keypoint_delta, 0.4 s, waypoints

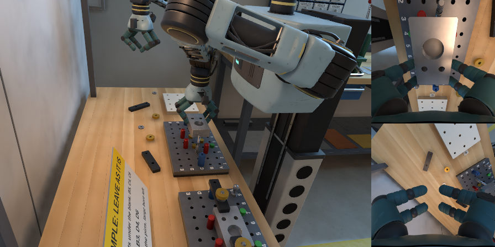R -143 266 962, 0 100 0, 91 0 -42, 17, tips 19 -17 109, 19 17 109, -19 17 109, -19 -17 109. L 70 427 769, 1 100 0, -98 0 -18, 51, tips 19 34 117, 19 -34 119, -19 -34 118, -19 34 118. Base. Camera 516, 4 50 87, 100 -9 0

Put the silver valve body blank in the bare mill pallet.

R500500500496500502505500498i500500500m500500500r500500500 L500509500515500503486500498t500482493i500528487m500528488r500472488 B500500500
